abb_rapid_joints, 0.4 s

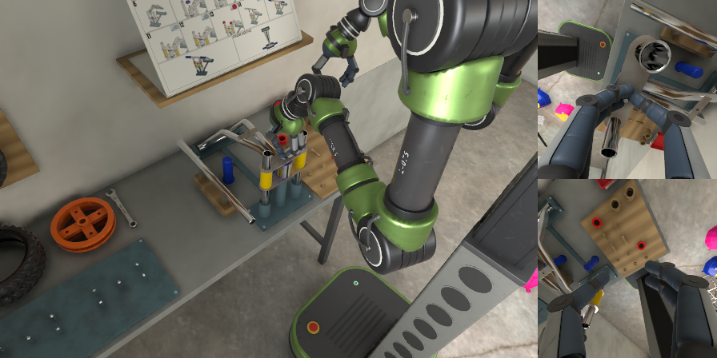R joints -6 -3 122 30 -92 137, 455 -127 304, 0 0 -100, -54 -84 0, 48, tips 0 -33 145, 12 32 146, -12 32 146. L joints -24 -16 122 -22 -74 -145, 397 121 230, -2 0 -100, 98 18 -2, 0, tips 0 11 143, 12 0 144, -12 -11 146. Torso joints 833. Base. Camera -62 656 960, 44 -46 -77, -69 -72 4
T_ROB_R: MoveAbsJ [-6.0,-2.6,122.2,30.1,-91.8,137.0], vmax, fine, tool0;
T_ROB_R: g_MoveTo 48.3;
T_ROB_R: Set_thumb [0.0,-33.4,145.2];
T_ROB_R: Set_index [11.5,31.9,146.5];
T_ROB_R: Set_middle [-11.5,32.2,146.2];
T_ROB_L: MoveAbsJ [-24.2,-15.6,121.8,-21.9,-73.9,-145.4], vmax, fine, tool0;
T_ROB_L: g_MoveTo 0.0;
T_ROB_L: Set_thumb [0.0,11.5,143.2];
T_ROB_L: Set_index [11.5,0.2,143.9];
T_ROB_L: Set_middle [-11.5,-10.8,146.2];
Set_torso [833.2];
Set_base [0.0,0.0,0.0];

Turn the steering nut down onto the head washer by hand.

T_ROB_R: MoveAbsJ [-6.0,-2.5,122.1,30.0,-91.8,137.0], vmax, fine, tool0;
T_ROB_R: g_MoveTo 48.5;
T_ROB_R: Set_thumb [0.0,-33.6,145.3];
T_ROB_R: Set_index [11.5,32.0,146.4];
T_ROB_R: Set_middle [-11.5,32.1,146.3];
T_ROB_L: MoveAbsJ [-24.4,-16.1,122.0,-22.9,-73.0,-143.8], vmax, fine, tool0;
T_ROB_L: g_MoveTo 5.1;
T_ROB_L: Set_thumb [0.0,14.2,143.3];
T_ROB_L: Set_index [11.5,-3.4,144.3];
T_ROB_L: Set_middle [-11.5,-14.6,146.6];
Set_base [0.1,-0.3,0.0];
